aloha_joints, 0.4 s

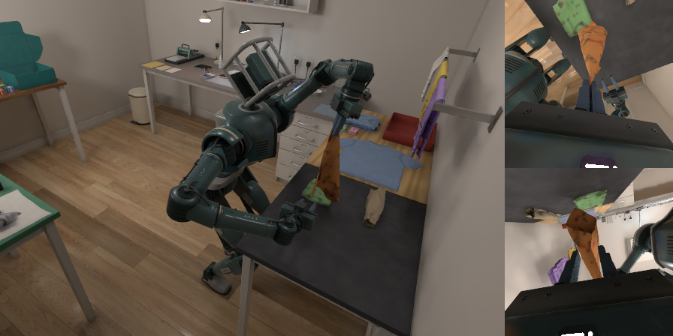R joints 105 78 -118 108 -7 59 81, 394 -200 920, 1 98 -20, -100 0 -1, 34. L joints 140 2 -106 60 150 -102 107, 394 -42 1141, -12 -12 -98, 74 -68 -1, 2. Torso joints 247. Base. Camera 579 -985 1592, -38 73 -57, 86 50 6
[2.444, 0.027, -1.854, 1.042, 2.618, -1.780, 1.869, 0.02, 1.834, 1.369, -2.061, 1.893, -0.123, 1.023, 1.410, 0.31, 0.247, 0.000, 0.000, 0.000]

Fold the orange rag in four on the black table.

[2.444, 0.027, -1.855, 1.042, 2.618, -1.780, 1.870, 0.00, 1.818, 1.336, -2.048, 1.950, -0.115, 0.937, 1.415, 0.27, 0.247, 0.000, 0.000, 0.000]
